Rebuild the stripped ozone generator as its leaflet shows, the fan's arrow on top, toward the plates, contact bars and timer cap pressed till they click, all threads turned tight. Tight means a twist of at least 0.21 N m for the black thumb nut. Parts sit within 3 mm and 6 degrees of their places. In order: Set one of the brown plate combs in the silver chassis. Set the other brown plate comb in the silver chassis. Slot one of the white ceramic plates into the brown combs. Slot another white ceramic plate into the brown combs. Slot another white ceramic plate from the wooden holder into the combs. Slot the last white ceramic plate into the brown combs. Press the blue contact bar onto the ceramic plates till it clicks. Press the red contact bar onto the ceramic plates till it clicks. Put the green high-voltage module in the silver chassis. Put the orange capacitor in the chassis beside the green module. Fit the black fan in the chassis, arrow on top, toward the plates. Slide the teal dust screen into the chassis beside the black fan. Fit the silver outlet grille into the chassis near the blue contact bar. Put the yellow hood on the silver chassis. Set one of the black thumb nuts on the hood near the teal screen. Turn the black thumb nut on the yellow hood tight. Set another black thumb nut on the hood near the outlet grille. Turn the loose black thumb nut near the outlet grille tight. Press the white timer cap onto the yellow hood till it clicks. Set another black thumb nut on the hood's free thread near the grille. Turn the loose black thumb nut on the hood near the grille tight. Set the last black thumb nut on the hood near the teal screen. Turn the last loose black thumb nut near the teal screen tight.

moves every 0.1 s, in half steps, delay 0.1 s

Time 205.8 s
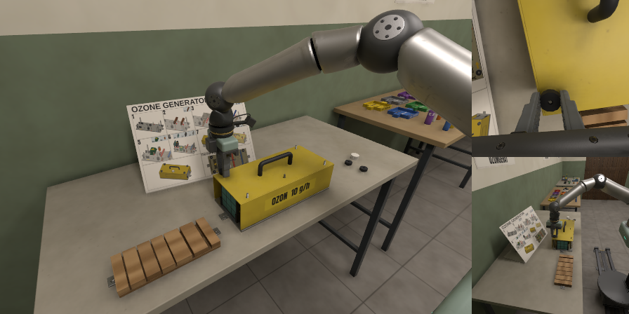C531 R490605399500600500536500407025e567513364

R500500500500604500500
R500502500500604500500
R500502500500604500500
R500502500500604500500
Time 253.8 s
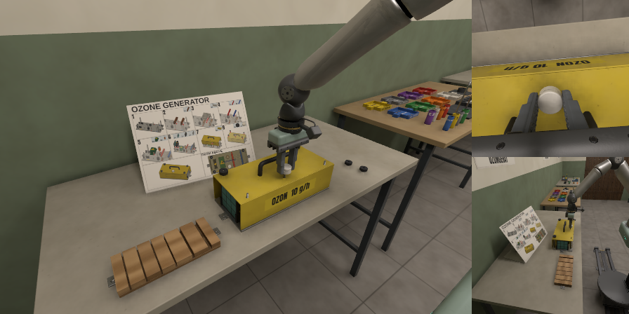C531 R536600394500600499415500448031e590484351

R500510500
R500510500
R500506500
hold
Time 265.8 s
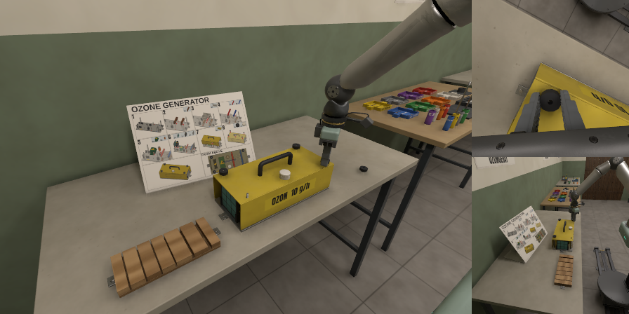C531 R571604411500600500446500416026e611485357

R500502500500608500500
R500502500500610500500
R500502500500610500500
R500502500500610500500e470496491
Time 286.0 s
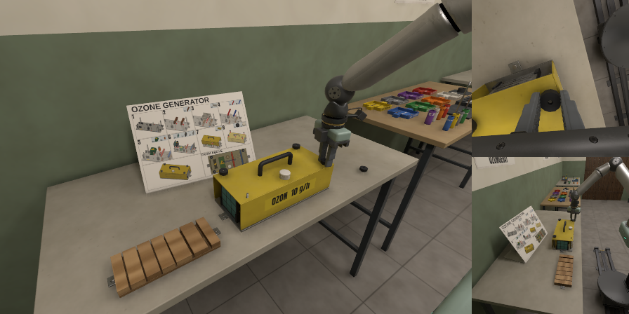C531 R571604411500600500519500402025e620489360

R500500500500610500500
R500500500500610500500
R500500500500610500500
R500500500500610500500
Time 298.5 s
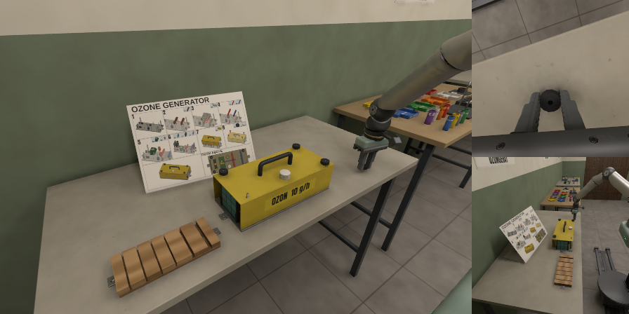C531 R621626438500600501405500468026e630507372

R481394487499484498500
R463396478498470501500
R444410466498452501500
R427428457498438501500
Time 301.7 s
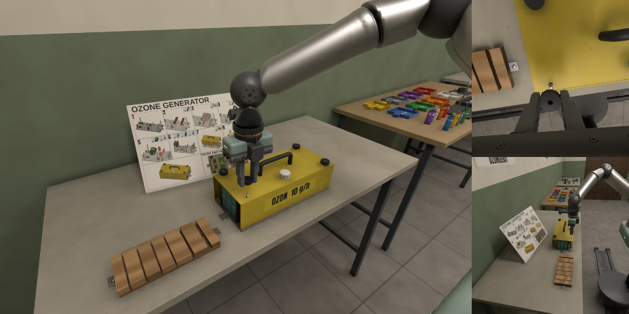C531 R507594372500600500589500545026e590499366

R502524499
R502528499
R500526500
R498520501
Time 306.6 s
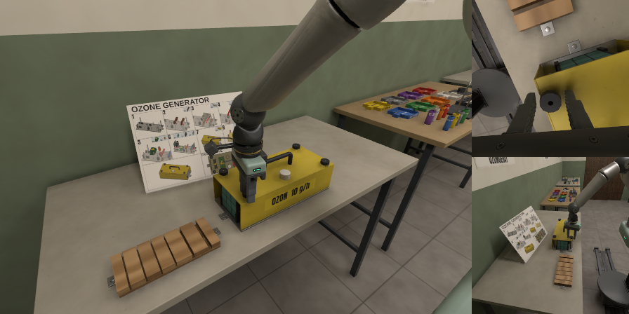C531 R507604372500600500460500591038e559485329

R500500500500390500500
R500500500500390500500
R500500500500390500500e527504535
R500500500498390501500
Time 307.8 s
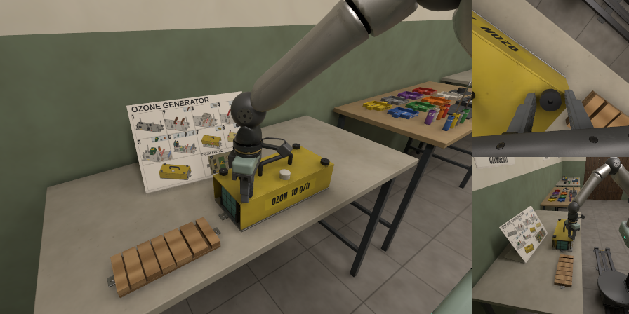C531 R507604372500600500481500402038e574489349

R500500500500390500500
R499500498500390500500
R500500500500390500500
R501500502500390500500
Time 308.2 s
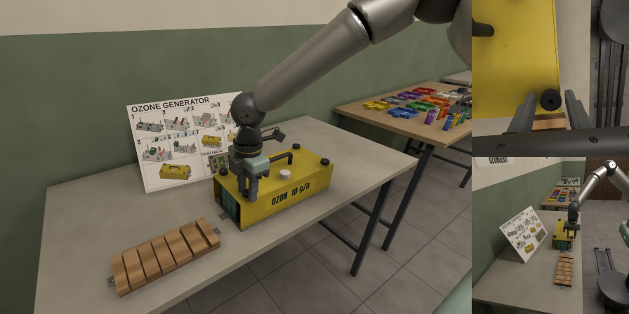C531 R507604372500600500561500421038e579493356

R500500500500390500500e524528534
R500500500500390500500
R500500500500390500500
R499500498500390500500
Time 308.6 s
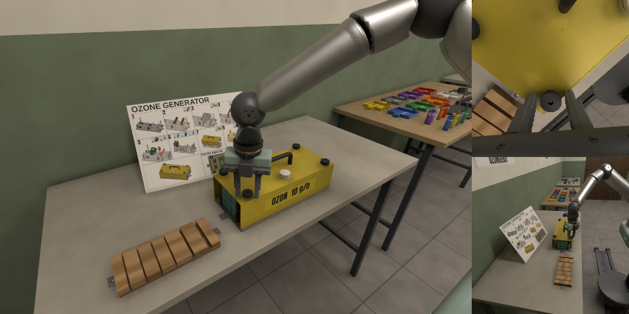C531 R507604372500600500600500493038e584499363

R500502500500390500500
R500500500500392500500e520534529
R500500500498398501500
R501500502500436500500
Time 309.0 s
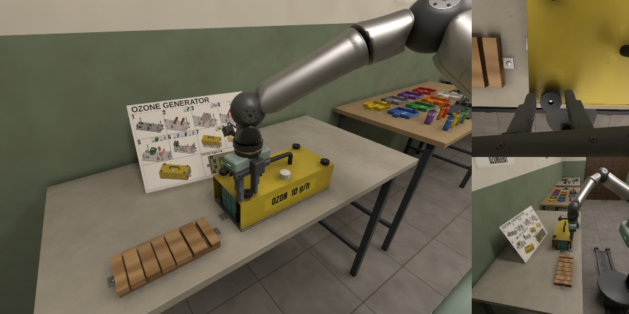C531 R507604372500600500572500569038e588505369

R500500500500478500462
hold
hold
hold
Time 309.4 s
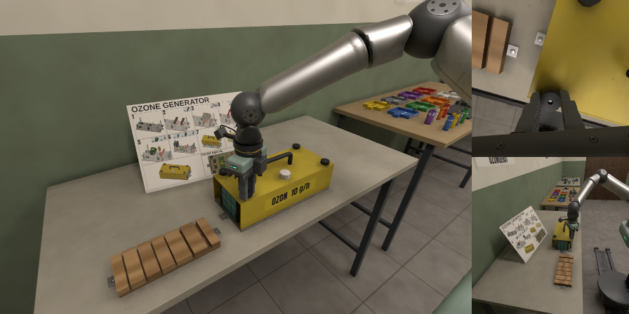C531 R507604372500600500557500582025e589508371

R500502500500508500500
R500502500500548500500
R500502500500590500500
R500502500500608500500
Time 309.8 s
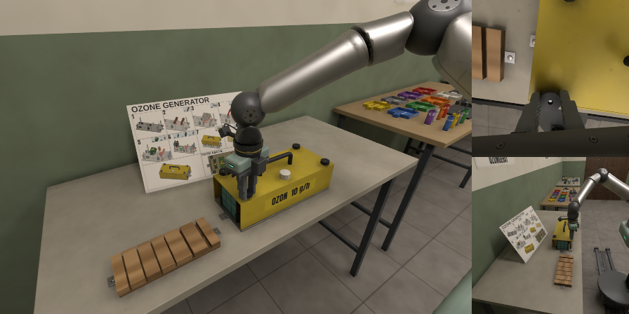C531 R507604372500600500576500565025e589506370

R500502500500610500500e484472476
R500502500500610500500
R500502500500610500500
R500502500500610500500
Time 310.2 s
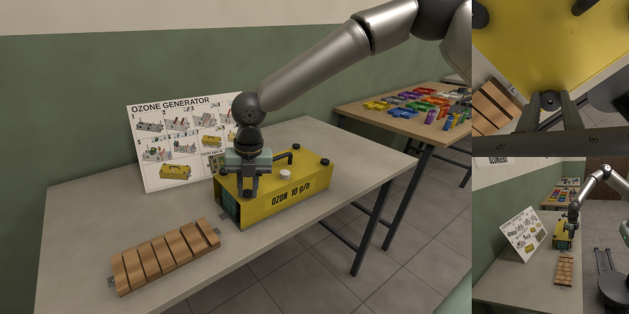C531 R507604372500600500599500486025e585500364

R500502500500610500500e480478473
R498502501500610500500
R498502501500610500500
R498502501500610500500
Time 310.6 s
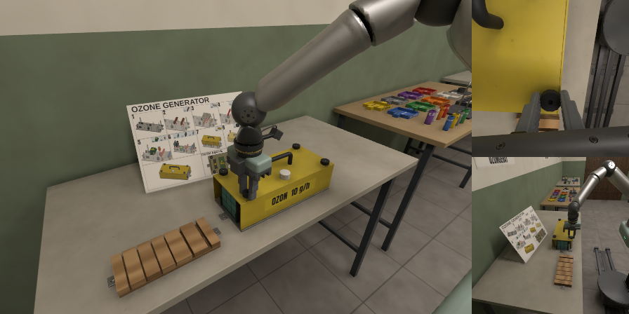C531 R507604372500600500555500417025e580494358

R498502501500610500500
R498502501500610500500
R498502501500610500500e479488473
R498502501500610500500
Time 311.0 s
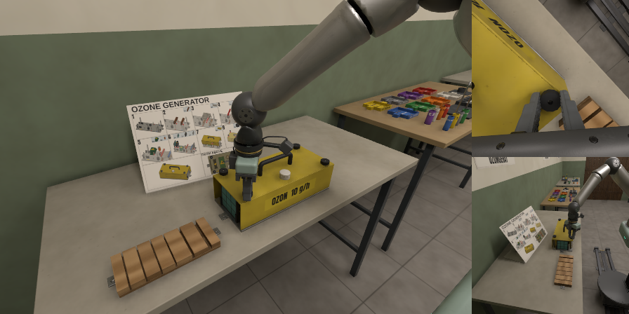C531 R507604372500600500474500403025e575489350

R498502501500610500500
R498502501500610500500
R499502503500610500500
R499502503500610500500
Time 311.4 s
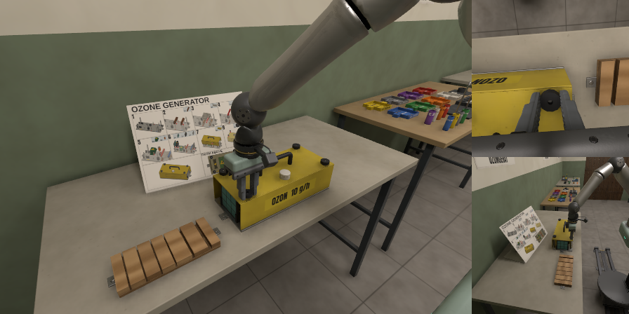C531 R507604372500600500411500455025e570487344

R499502503500610500500
R499502503500610500500e480496477
R499502503500610500500
R499502503500610500500
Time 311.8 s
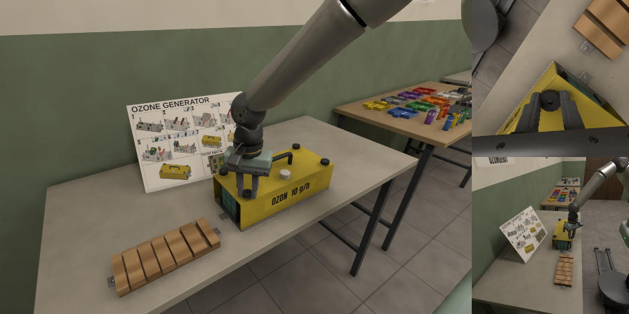C531 R507604372500600500407500537025e565485337

R501502502500610500500
R501502502500610500500
R501502502500602500500
R501502502500562500500
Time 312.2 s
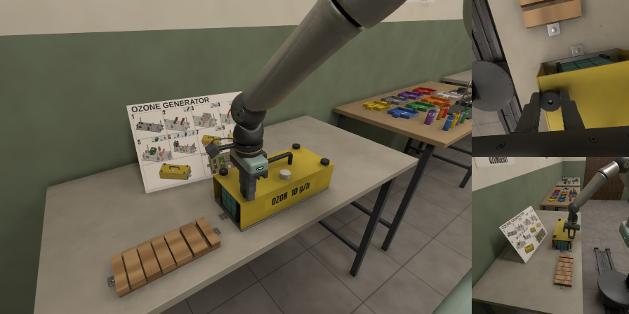C531 R507604372500600500466500594025e560485331

R501502502500520500500
hold
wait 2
R501502502502500499513
hold
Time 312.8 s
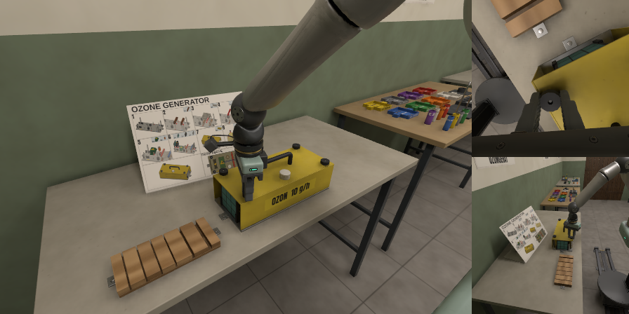C531 R507604372500600499484501599025e558485328

hold
R499500498500498500500
R499500498500490500500
R500500500500452500500
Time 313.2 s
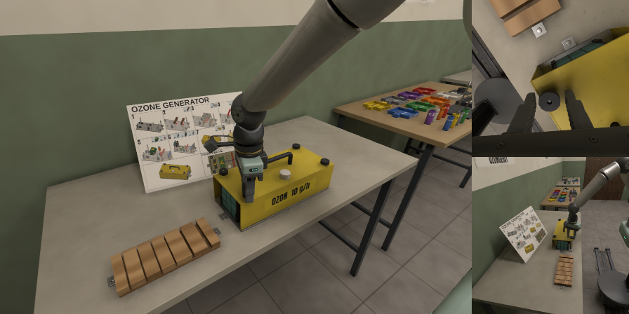C531 R507604372500600500484500599038e558485328

R500500500500412500500
R501500502500394500500e526502534
R500500500500390500500
R500500500500390500500
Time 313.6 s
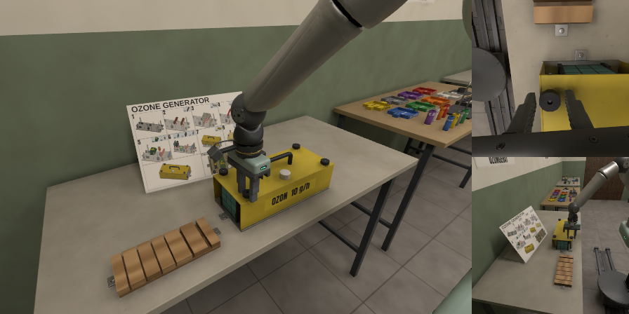C531 R507604372500600500433500574038e561485333

R499500498500390500500
R500500500500390500500
R500500500499390498500
R500500500499390498500e525510536
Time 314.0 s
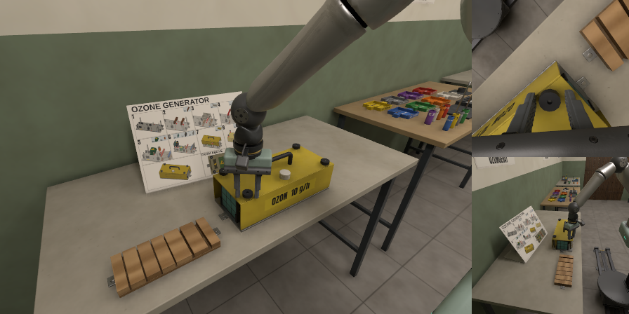C531 R507604372500600500400500499038e566486339

R500502500498392501500
R501500502498392501500
R500500500500390500500
R500502500500390500500
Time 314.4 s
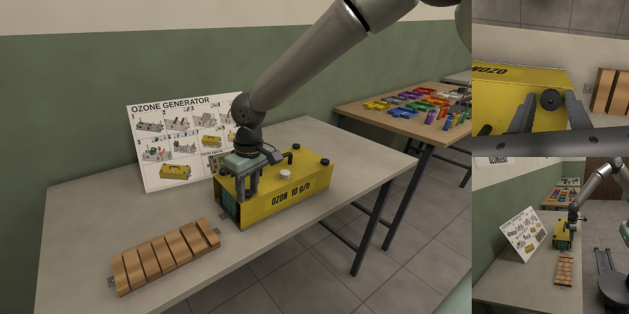C531 R507604372500600500434500425038e572488347

R500500500500390500500
R500500500500390500500
R500500500500390500500e527520535
R500500500500390500500
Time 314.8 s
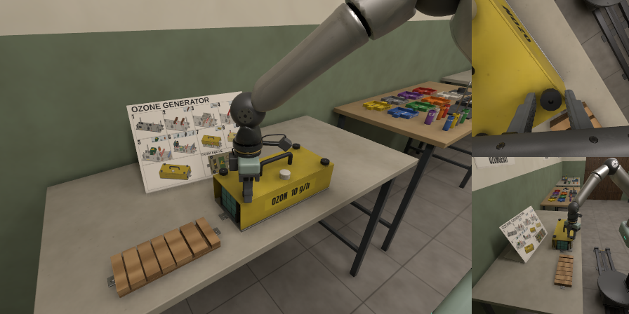C531 R507604372500600500513500401038e576491353

R500500500500390500500
R499502498500392500500
R500502500500390500500
R501500502500390500500e524530534
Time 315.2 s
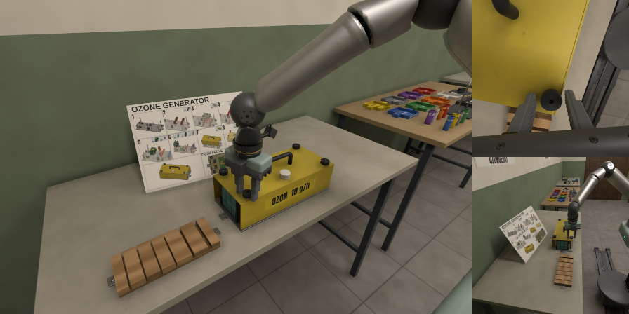C531 R507604372500600500583500444038e581496360

R500500500500390500500
R500500500498390501500
R499500498500390500500
R500500500500390500500
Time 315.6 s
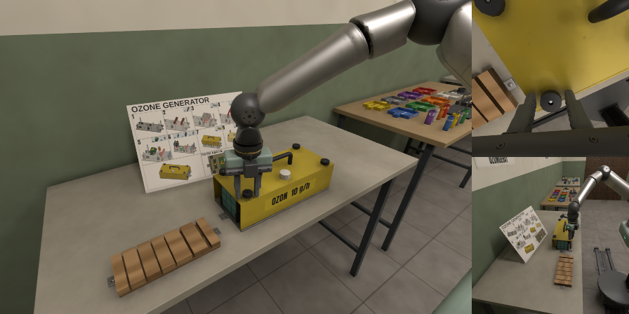C531 R507604372500600500597500525038e586503367

R500500500500398500500e516532524
R501500502500438500500
R502502499500480500462
hold
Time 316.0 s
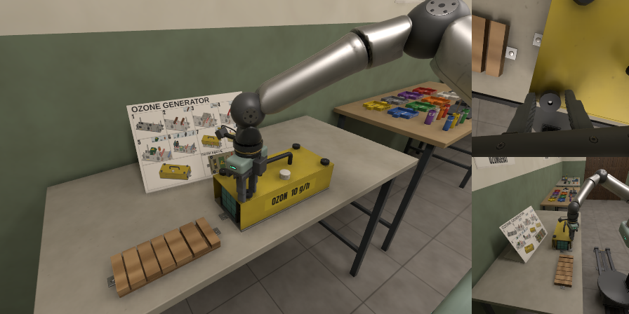C531 R507604372500600500559500581038e589508371

hold
hold
R500500500500508500500
R500500500500546500500
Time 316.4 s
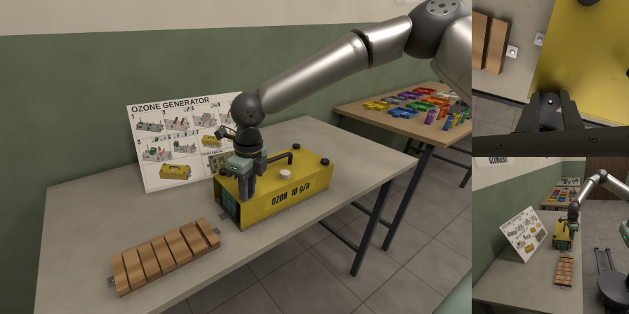C531 R507604372500600500559500581025e589508371

R500502500500588500500
R500502500500606500500
R500502500500610500500e484472476
R500502500500610500500
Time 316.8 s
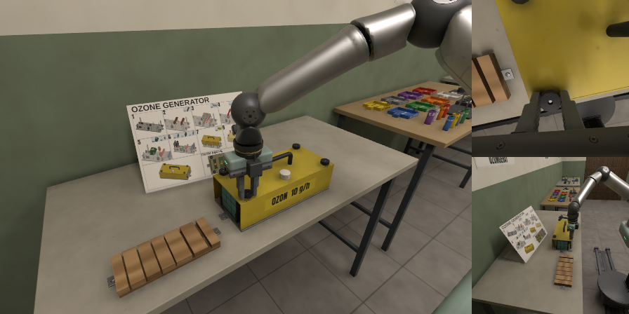C531 R507604372500600500596500528025e587503367

R500502500500610500500
R500502500500610500500
R500502500500610500500e480478473
R498502501500610500500
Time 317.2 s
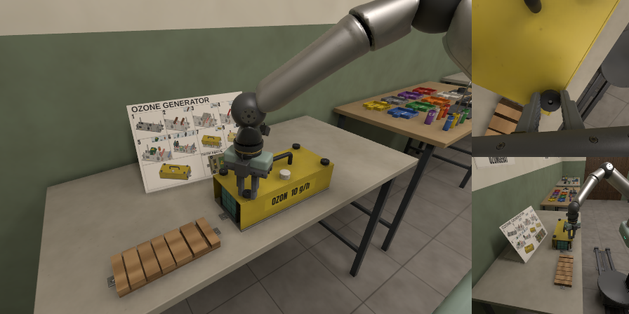C531 R507604372500600500585500447025e582497361

R498502501500610500500
R498502501500610500500
R498502501500610500500
R498502501500610500500e478484472
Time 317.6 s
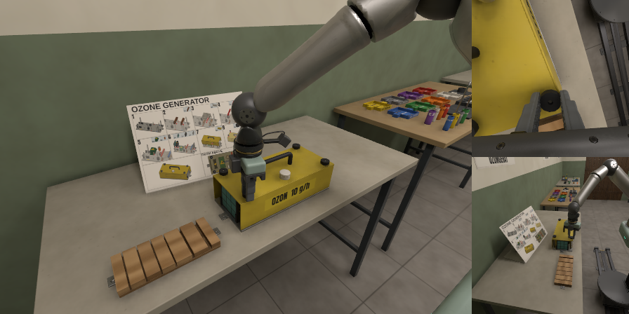C531 R507604372500600500516500401025e578492354

R498502501500610500500
R498502501500610500500
R498502501499610498500
R498502501499610498500
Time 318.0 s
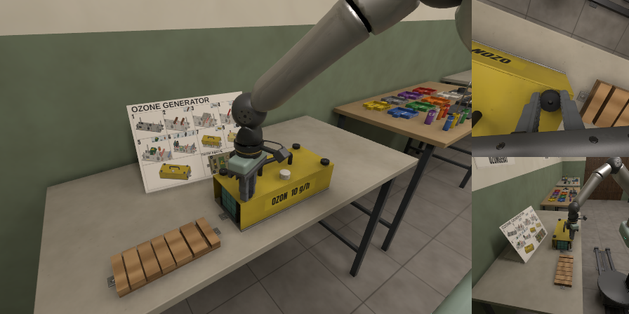C531 R507604372500600500437500422025e573488347

R499502503500610500500
R499502503500610500500e481494475
R499502503500610500500
R499502503500610500500
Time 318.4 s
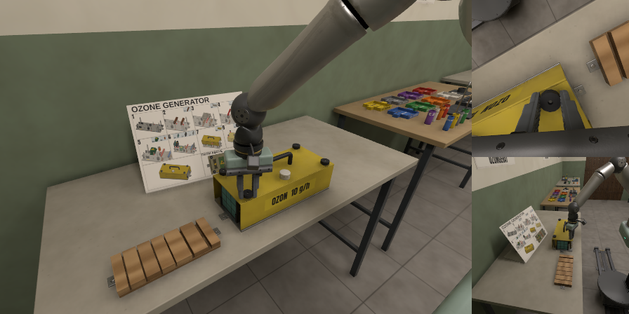C531 R507604372500600500400500496025e567486341

R499502503500610500500
R499502503502610499500
R501502502502610499500
R501502502500610500500e479500475
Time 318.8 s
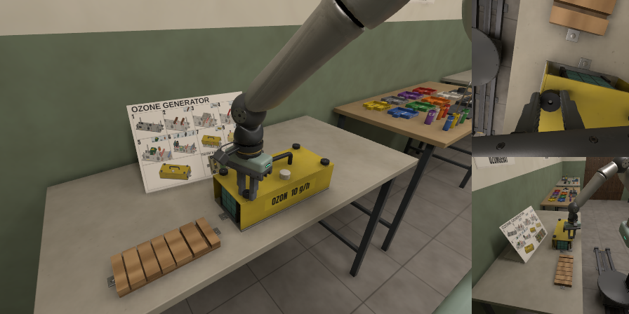C531 R507604372500600500431500572025e562485334

R501502502500602500500
R501502502499564498500
hold
hold
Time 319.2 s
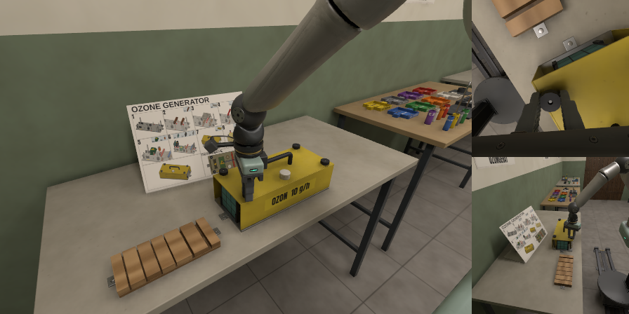C531 R507604372500600500483500599025e558485329

hold
hold
R501502502500500500513
hold
R500502500499498498500
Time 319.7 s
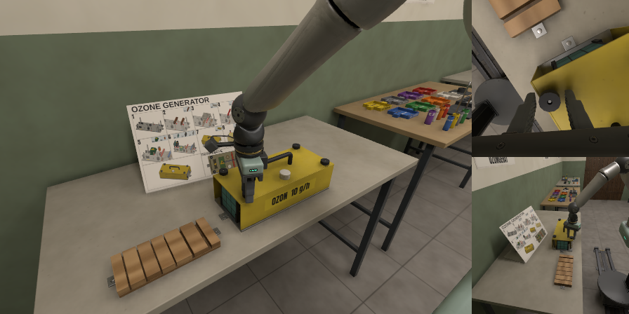C531 R507604372499600500484500599038e558485329

R499500498
R499500498500490500500
R500500500500452500500
R500500500500412500500
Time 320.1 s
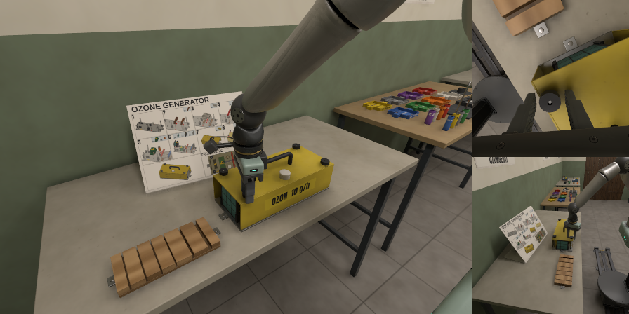C531 R507604372500600500476500597038e558485329

R500500500500394500500
R500500500500390500500
R500500500500390500500e527504535
R500500500500390500500
